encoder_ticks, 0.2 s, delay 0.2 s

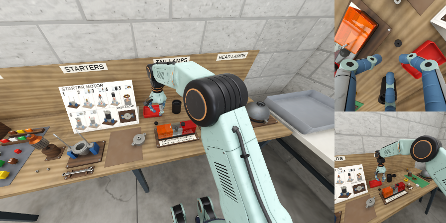R joints -14 30 67 -2 72 4, 561 134 141, -1 0 -100, 98 17 -1, 38, tips 0 -27 146, 24 14 147, -23 13 146. Torso joints 160. Base. Camera 61 192 615, 71 -16 -69, -22 -98 0
1894,2392,2810,2021,2870,2094,38,0,-27,146,24,14,147,-23,13,146,160,0,0,2048

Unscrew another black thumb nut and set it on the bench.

1932,2319,2935,2026,2816,2622,38,0,-27,147,23,13,147,-23,13,146,160,0,0,2048
